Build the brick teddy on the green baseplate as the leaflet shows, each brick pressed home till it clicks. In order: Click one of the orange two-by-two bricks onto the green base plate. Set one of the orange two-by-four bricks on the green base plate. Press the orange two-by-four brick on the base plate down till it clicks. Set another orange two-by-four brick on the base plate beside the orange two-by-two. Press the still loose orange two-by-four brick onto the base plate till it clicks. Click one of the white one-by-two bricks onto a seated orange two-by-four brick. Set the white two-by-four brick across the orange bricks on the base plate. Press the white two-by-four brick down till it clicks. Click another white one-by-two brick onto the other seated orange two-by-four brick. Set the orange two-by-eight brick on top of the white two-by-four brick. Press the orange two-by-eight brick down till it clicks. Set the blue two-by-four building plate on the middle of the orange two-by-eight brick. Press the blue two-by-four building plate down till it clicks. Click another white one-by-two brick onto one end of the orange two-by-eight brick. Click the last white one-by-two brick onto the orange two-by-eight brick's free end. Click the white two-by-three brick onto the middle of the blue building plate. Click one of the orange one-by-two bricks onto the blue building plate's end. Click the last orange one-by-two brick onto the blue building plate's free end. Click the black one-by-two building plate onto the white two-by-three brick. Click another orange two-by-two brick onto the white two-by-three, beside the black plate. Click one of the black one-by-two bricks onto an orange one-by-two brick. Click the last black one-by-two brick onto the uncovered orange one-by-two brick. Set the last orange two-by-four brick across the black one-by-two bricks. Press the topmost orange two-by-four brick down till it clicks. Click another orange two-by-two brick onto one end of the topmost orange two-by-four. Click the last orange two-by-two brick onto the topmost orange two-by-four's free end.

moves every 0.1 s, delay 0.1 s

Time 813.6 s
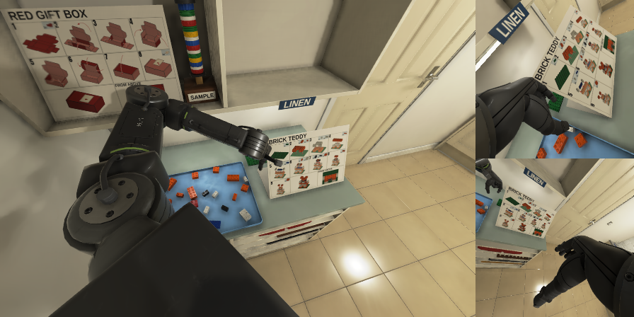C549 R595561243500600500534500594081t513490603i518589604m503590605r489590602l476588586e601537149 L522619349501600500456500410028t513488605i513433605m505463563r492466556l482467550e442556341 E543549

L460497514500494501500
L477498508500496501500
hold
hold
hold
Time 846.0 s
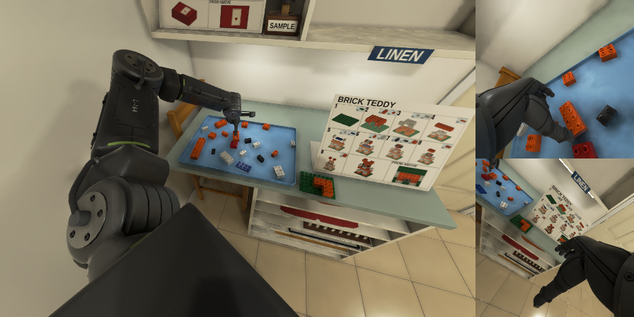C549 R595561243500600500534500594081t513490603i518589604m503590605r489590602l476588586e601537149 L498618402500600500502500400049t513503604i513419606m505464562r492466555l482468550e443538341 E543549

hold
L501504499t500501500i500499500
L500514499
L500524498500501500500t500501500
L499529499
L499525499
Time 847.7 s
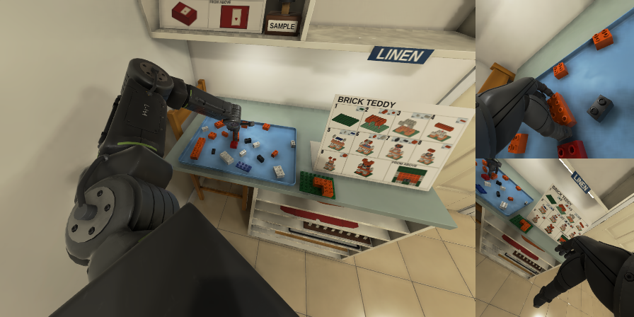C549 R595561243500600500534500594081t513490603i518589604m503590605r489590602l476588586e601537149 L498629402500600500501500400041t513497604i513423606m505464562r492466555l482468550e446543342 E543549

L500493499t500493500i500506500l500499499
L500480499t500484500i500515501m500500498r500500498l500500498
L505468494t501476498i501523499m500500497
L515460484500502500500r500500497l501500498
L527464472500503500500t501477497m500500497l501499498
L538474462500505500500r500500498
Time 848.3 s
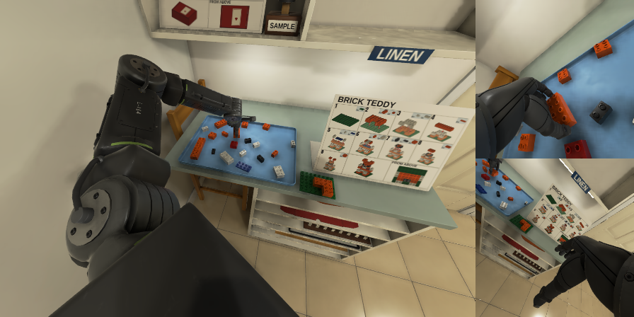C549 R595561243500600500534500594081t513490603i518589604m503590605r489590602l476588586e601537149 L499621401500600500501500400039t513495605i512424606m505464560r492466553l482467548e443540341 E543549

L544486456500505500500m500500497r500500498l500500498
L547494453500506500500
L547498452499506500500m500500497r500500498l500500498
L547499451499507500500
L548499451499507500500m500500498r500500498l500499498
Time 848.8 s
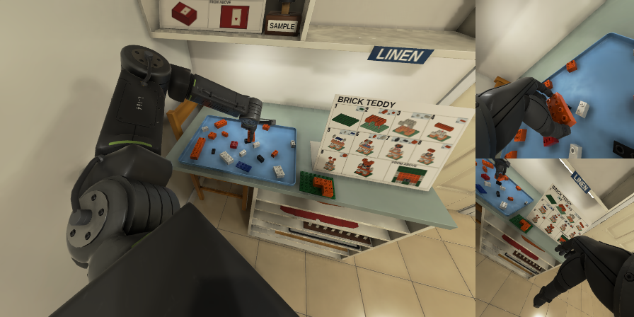C549 R595561243500600500534500594081t513490603i518589604m503590605r489590602l476588586e600537149 L517614383500600501494501400038t512494604i512424606m505463556r492466550l482467545e449536342 E543549

L547500451500507500500
L547500451500507500500
L547500451500507499500m500499499r499499499l500499499
L547499452499507499500
L547499452499506499500
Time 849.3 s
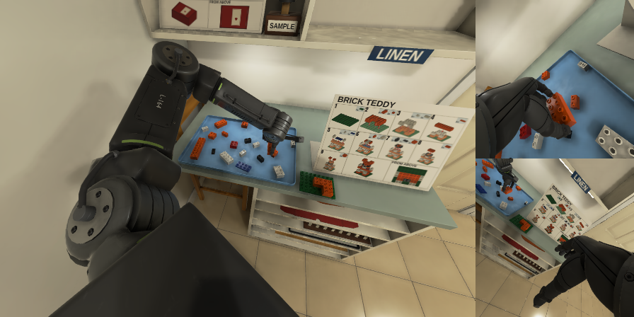C549 R595561243500600500534500594081t513490603i518589604m503590605r489590602l476588586e600537149 L537614363500600501484500401038t512494604i512424606m505463553r492466548l482466543e466535343 E543549

L547500452499506500500
L548500452500506500500r500499499
L547502452500506500500
L546505453500505499500
L539511460
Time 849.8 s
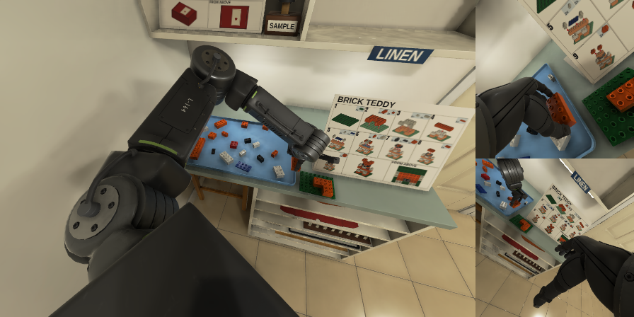C549 R595561243500600500534500594081t513490603i518589604m503590605r489590602l476588586e600537149 L558615343499600500475500403039t512494604i512424606m505462553r491465547l482465543e486537340 E543549

L526518472
L513520485
hold
hold
hold
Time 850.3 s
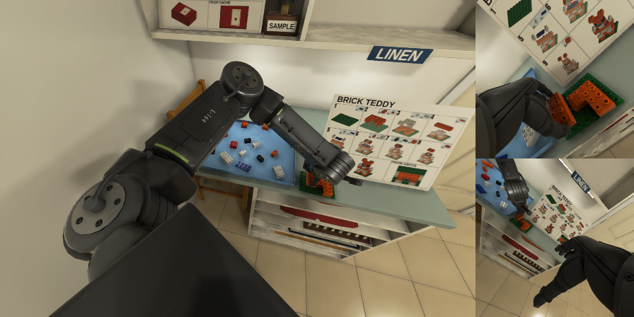C549 R595561243500600500534500594081t513490603i518589604m503590605r489590602l476588586e600537149 L568621332500600500473500404039t512494604i512424606m505462553r491465547l482465543e499543336 E543549

hold
L498503498500501500500e501497499
L498506497500502500500e503497498
L498508497e506495496
L499508499e507498496
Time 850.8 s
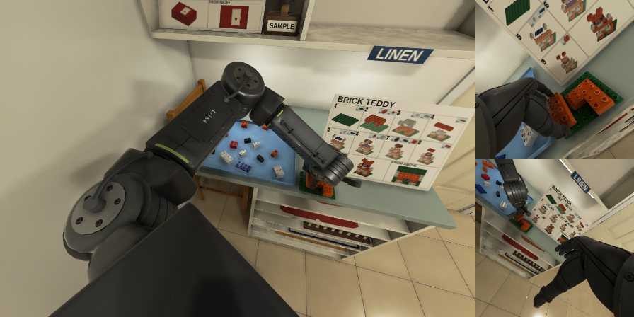C549 R595561243500600500534500594081t513490603i518589604m503590605r489590602l476588586e600537149 L568622331500600500472500404039t512494604i512424606m505462553r491465547l482465543e500542336 E543549

L499509500e506501497
L499510500e505505498
L499509499
L500508499
L500506499
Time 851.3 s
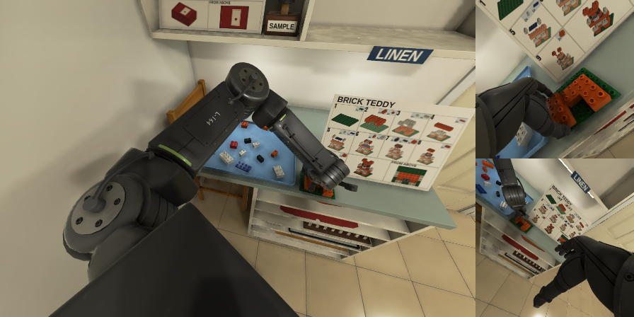C549 R595561243500600500534500594081t513490603i518589604m503590605r489590602l476588586e600537149 L568626331500600500471500404039t512494604i512424606m505462553r491465547l482465543e502543335 E543549

L500505500
hold
hold
hold
Lt501483499i501517500r500499500
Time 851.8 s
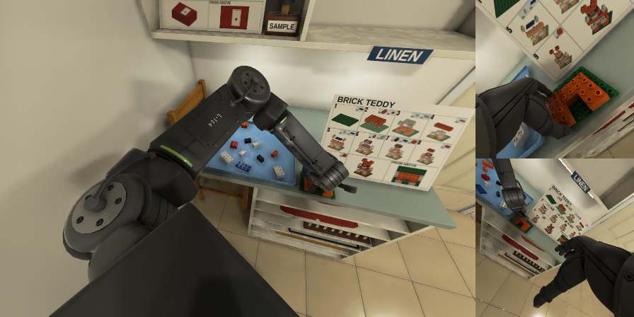C549 R595561243500600500534500594081t513490603i518589604m503590605r489590602l476588586e600537149 L569628331500600500471500404039t512494604i512424606m505462553r491465547l482465543e503544335 E543549

L499501500t500494500i500506500
L499500500t500501500i500499500r500501500
L499499500t500501500i500499500r500501500
L498494500t500501500i500498500
L498488500t500502500i500498500
L498484498t500503500i500497500
L497484494t500504500m500500501r500500501l500500501e499489499
L494489485t501504500i501500500m500501505r500501503l500500502e507484493
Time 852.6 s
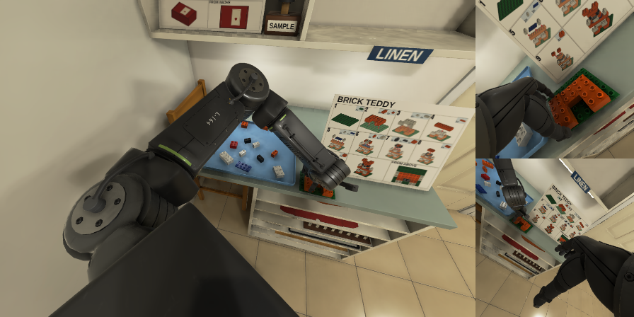C549 R595561243500600500534500594081t513490603i518589604m503590605r489590602l476588586e600537149 L569625331500600500471500404045t512498604i512420605m505462553r492465547l482465543e502542335 E543549

L491495476m500502506l500501502e511482490
L491500474m500501506r500501505l501502504e513486489
L492502478m500500504l500501503e511491491
L495506487i500499500m500499503e509499494
L496509494r500500502l500500501e506503497
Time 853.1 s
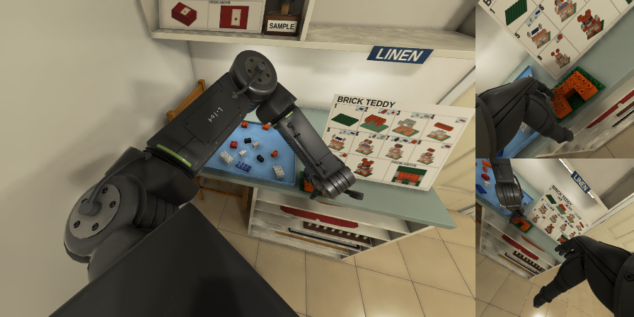C549 R595561243500600500534500594081t513490603i518589604m503590605r489590602l476588586e600537149 L566623323500600500471500404048t513502604i513420606m505464560r492467552l482467547e505536332 E543549

L498511498l500500501
L498510499m500500501r500500502l500500501
L498511499l500500501
L498514500l501501502
L499516500i501504500
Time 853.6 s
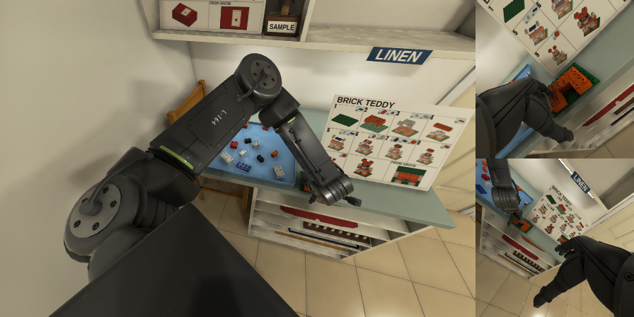C549 R595561243500600501534499594081t513490603i518589604m503590605r489590602l476588586e601537150 L566626321501600501471502404050t513502604i512416605m505463562r492467555l482467549e507538332 E543549

L498516500i502506501
L498516501i502507502
Li503509503
Li503511503
Li504512503
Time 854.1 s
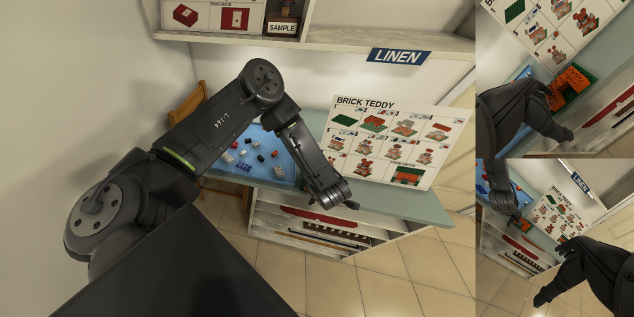C549 R595561244500600501534499594081t513490603i518589604m503590605r489590602l476588586e601537151 L567627321502600505471505405052t513502604i511413603m505463562r492467555l482468550e509539332 E543549

Li504513503
Li504514503
L499511503i504515503
L499507504i504516503
L500502506
L500499507i504516503
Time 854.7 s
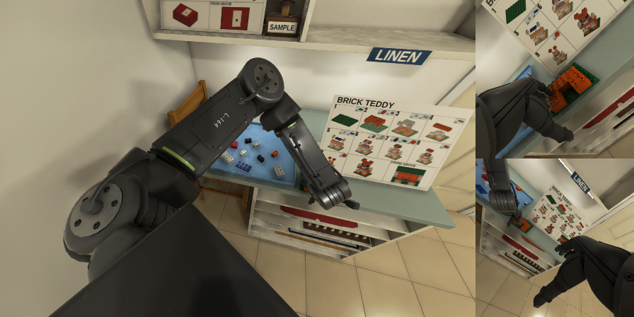C549 R595561243500600501534499594081t513490603i518589604m503590605r489590602l476588586e601537150 L566627322502600505471505404050t513502604i512416605m505463562r492467555l482468550e509539331 E543549

L501495505i503515502
L500492502i502512502
L500487500i501508501e496489500
L499482499i500501500
L498483500i498491499
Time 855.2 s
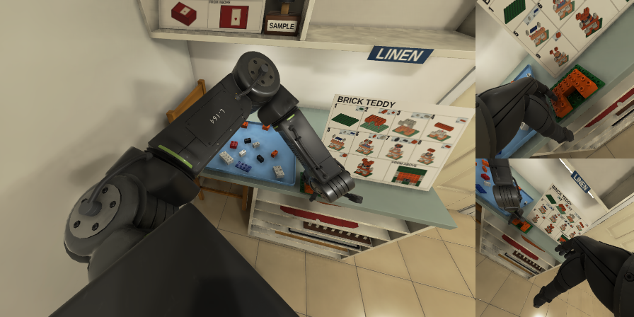C549 R595561243500600500534500594081t513490603i518589604m503590605r489590602l476588586e600537149 L566623322500600501471501404043t513503604i515431607m505463562r492467555l482468550e506537331 E543549

L498489500i498489498
hold
Li499496499
L499499500
hold
L498498501t500496500i500503500
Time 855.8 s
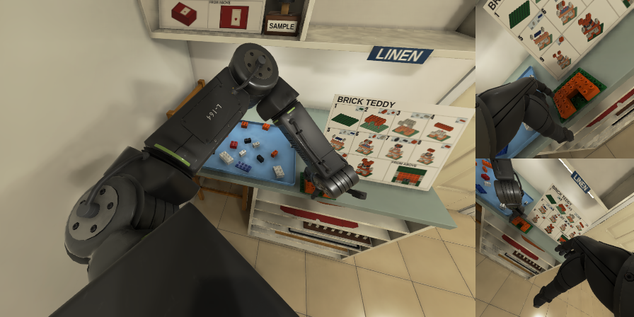C549 R595561243500600500534500594081t513490603i518589604m503590605r489590602l476588586e600537149 L566620322500600500471500404049t513503604i513419605m505463562r492467555l482468550e505533331 E543549

L495490506500499500500t500491500i500509500
L490483513500497500500t500487500i500512500
L479482529500492500500t500488500i500511500
L469487543500487500500t500489500i500512500
L461494553500482500500t500490500i500510500
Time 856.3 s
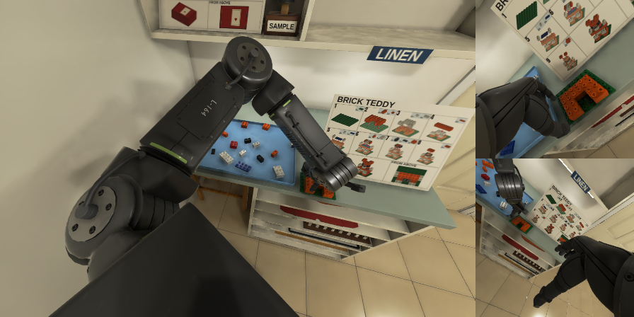C549 R595561243500600500534500594081t513490603i518589604m503590605r489590602l476588586e600537149 L563616326500600500474500403031t513490604i513431605m505463562r492467555l482468550e500531333 E543549

L459498557500479500500i500505500
L458500557500477500500t500499500i500505499
L459499557500476500500t501490498i502515497m500500498r500499498l500499499
L458500557500476500500t500501500i500501500m499500500r500499500l500499500
L459500557501476500500t500491498i500506498m500500499r500500499l500500499
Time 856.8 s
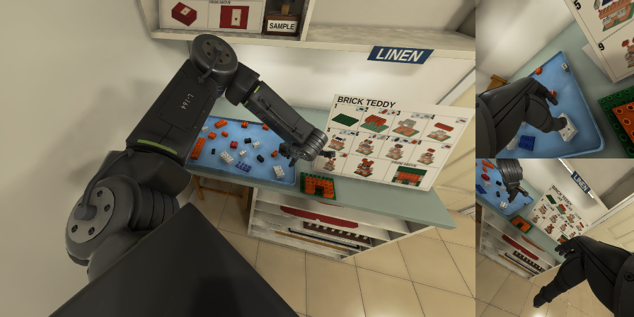C549 R595561243500600500534500594081t513490603i518589604m503590605r489590602l476588586e600537149 L547614349500600499503499400013t513480604i513445604m505463562r492466555l482467550e484532340 E543549

L458500558501477501500t499503501i499493501m500500501r500500501l500500501
L459500558501478501500
L459500557500480500500
L461502553501482500500
L469507542501487500500
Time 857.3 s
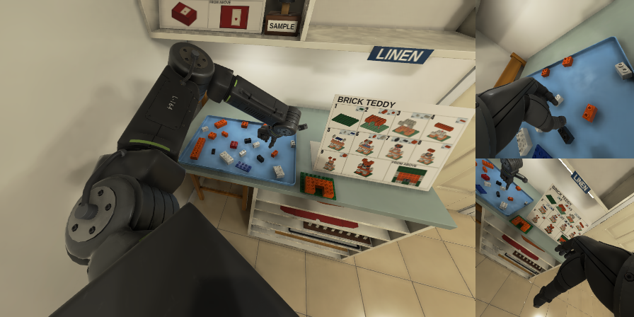C549 R595561243500600500534500594081t513490603i518589604m503590605r489590602l476588586e600537149 L530614374500600499536499407015t512479605i513442605m505463562r492466555l482467550e471536343 E543549

L479513527
L490511513
L496506505
hold
hold
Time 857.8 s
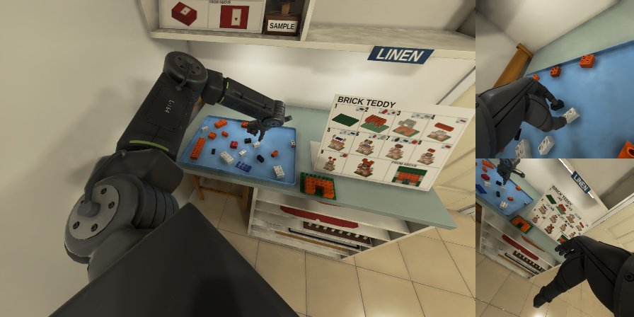C549 R595561243500600500534500594081t513490603i518589604m503590605r489590602l476588586e600537149 L522618386500600500546500411016t512480605i513441605m505463562r492466556l482467550e468540344 E543549

hold
L499506499
L500516499
L500525499
L500529500
L499524500
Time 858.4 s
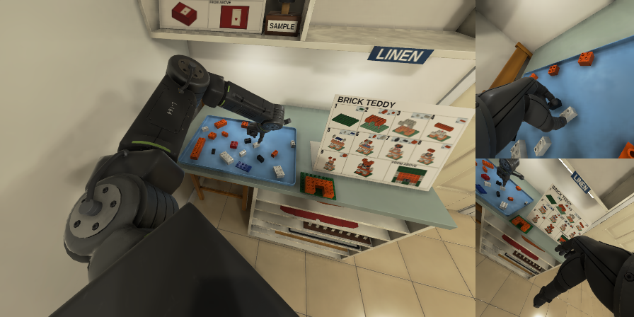C549 R595561243500600500534500594081t513490603i518589604m503590605r489590602l476588586e600537149 L522622386500600500546500411016t512480605i513441605m505463562r492466556l482467550e469542345 E543549

L499515499
hold
hold
hold
L499499500t501496500i500502500
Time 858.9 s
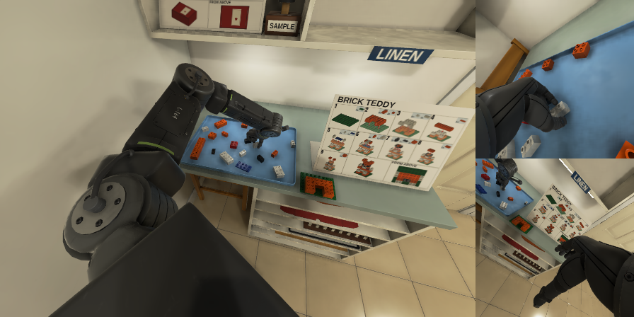C549 R595561243500600500534500594081t513490603i518589604m503590605r489590602l476588586e600537149 L522629386500600500546500411016t512480605i513441605m505463562r492466556l482467550e470546345 E543549

Lt501494500i500504500
L499500500t500494500
Lt500495500i500504500
L499501499t500495500i500504500
Lt500495500i500504500
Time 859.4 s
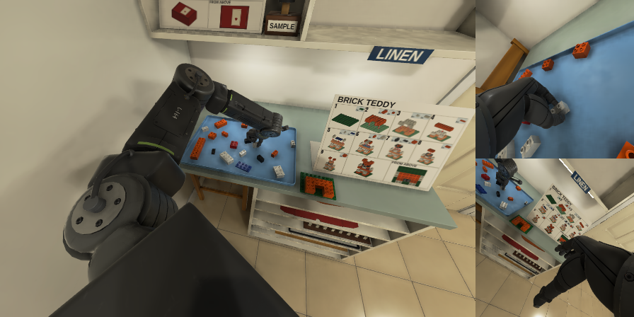C549 R595561243500600500534500594081t513490603i518589604m503590605r489590602l476588586e600537149 L522629386500600500546500411006t513473605i513446605m505463562r492466556l482467550e470546345 E543549

L499497499t500499500i500501500
L499486500t501488495i502512496m500500499r500500499l500500499
L501474498500502500500t502476489i504523490m500500497r500500497l500500498
L508463489500506500500t504469484i506529485l501500498
L517461476500511500500t504471485m500500497l501500498
L526468463500515500500t504471485i505529485m500500497r500500498l501500498
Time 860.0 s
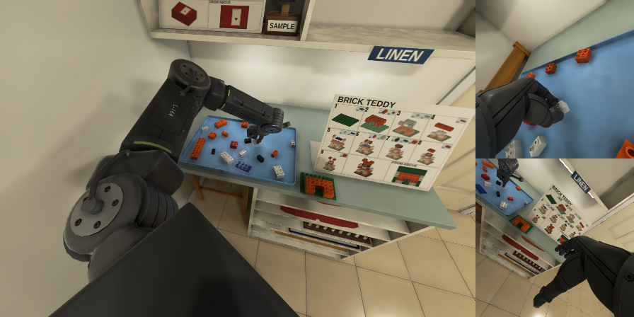C549 R595561243500600500534500594081t513490603i518589604m503590605r489590602l476588586e600537149 L523622385500600500544500410002t513469604i513448605m505463560r492466553l482467549e468543344 E543549

L533480454500517500500r500500498l500500498
L537490450499519500500m500500497r500500498l500500498
L539496448499520500500
L539498447499521500500m500500498r500500498l500500498
L538498446500522500500m500500498r500500498
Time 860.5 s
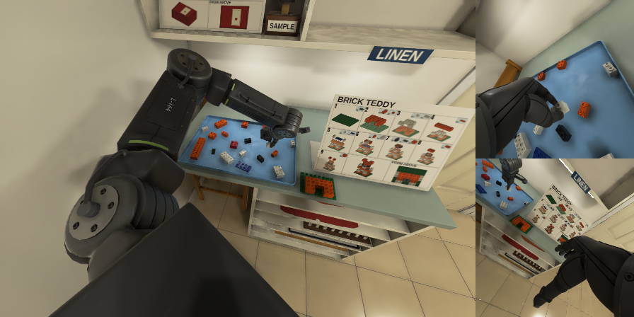C549 R595561243500600500534500594081t513490603i518589604m503590605r489590602l476588586e600537149 L536614367500600500521500402002t512469604i513447605m505463556r492466551l482467546e472538344 E543549

L538498446500521500500
L538498447500521500500
L539498447499520499500m500499499r500499499l500499499
L538499448499519499500
L538500448499517499500
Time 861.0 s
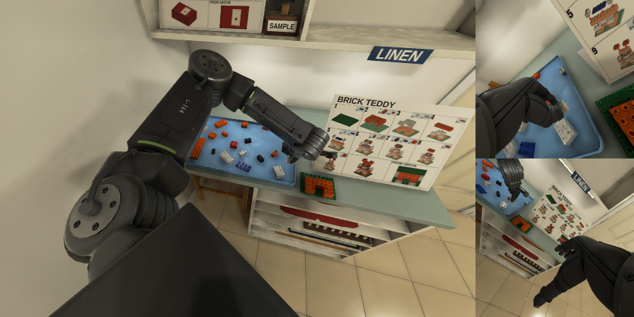C549 R595561243500600500534500594081t513490603i518589604m503590605r489590602l476588586e600537149 L553613345500600501490501400002t512469604i513447605m505463554r492466548l482467544e484538342 E543549

L535501451500515500500
L527507462500510500500r499499499l500499499
L517511475
L508510488
L502506495
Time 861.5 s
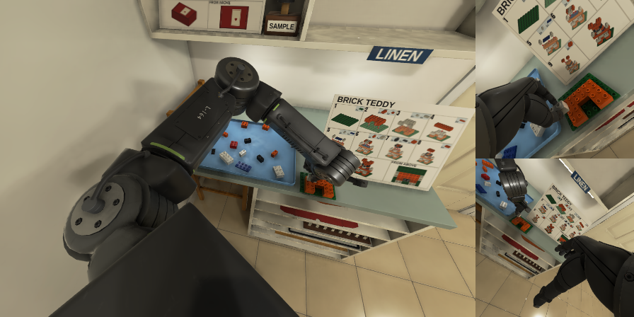C549 R595561243500600500534500594081t513490603i518589604m503590605r489590602l476588586e600537149 L566615327499600501472500404002t512469604i513447605m505462553r491465547l482465543e498541337 E543549

hold
hold
hold
L499506496502497499500e511494493
L499512493505494498500e520489487
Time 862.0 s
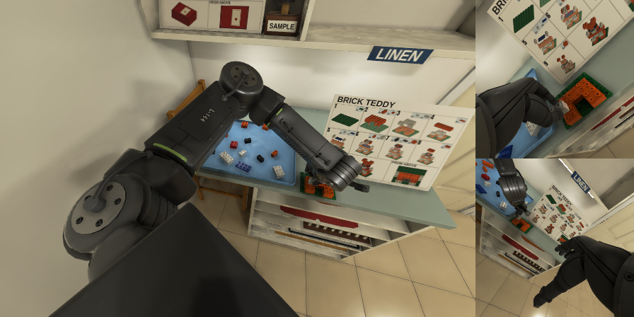C549 R595561243500600500534500594081t513490603i518589604m503590605r489590602l476588586e600537149 L567617325500600500472500404002t512469604i513447605m505462553r491465547l482465543e499542336 E543549

L499515493e523490485
L499513496e516493489
L499511499e510497493
L498509500e508498494
hold
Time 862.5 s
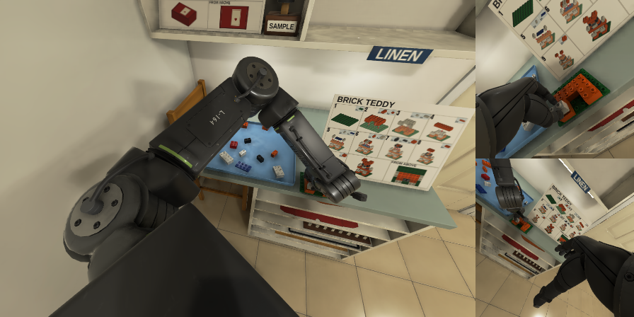C549 R595561243500600500534500594081t513490603i518589604m503590605r489590602l476588586e600537149 L567622324501600505477505403002t512469604i513447605m505462553r491465547l482465543e506539332 E543549

hold
hold
L499501500500500500500
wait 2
L499503500
L499504500
L499506500500500500500
L499508500
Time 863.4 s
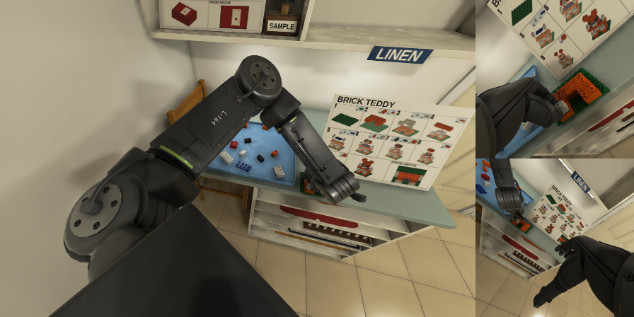C549 R595561243500600500534500594081t513490603i518589604m503590605r489590602l476588586e600537150 L567623324502600505477505403002t512469604i513447605m505462553r491465547l482465543e507538331 E543549

hold
L498508501
hold
hold
L499503501
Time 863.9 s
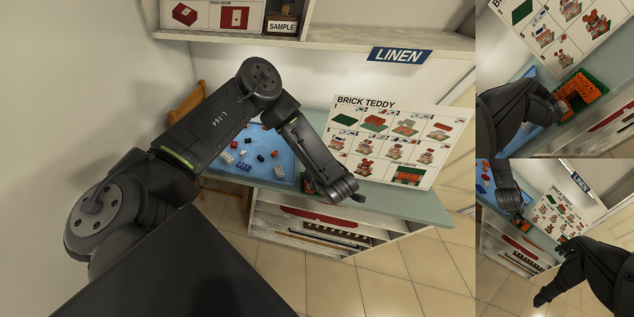C549 R595561243500600501534499594081t513490603i518589604m503590605r489590602l476588586e601536150 L568623324502600506477506403002t512469604i513448605m505462553r491465547l482465543e508539332 E543549

L498500501
L498497501e501494498
L498496501e501489497
Le504490495
L498498500
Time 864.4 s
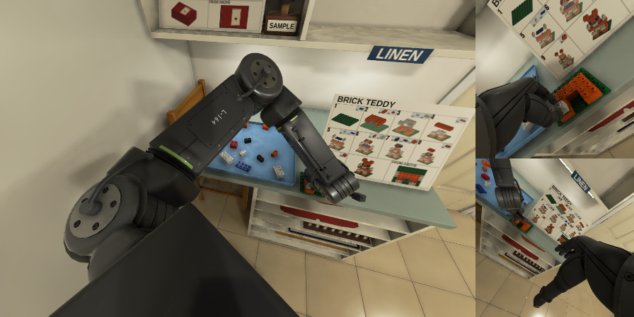C549 R595561243500600500534500594081t513490603i518589604m503590605r489590602l476588586e600536149 L567623324501600505477505403002t512469604i513448605m505462553r491465547l482465543e507537330 E543549

L498502500e504496496
L499504500e504500497
L499504501
L499504501
L498506501
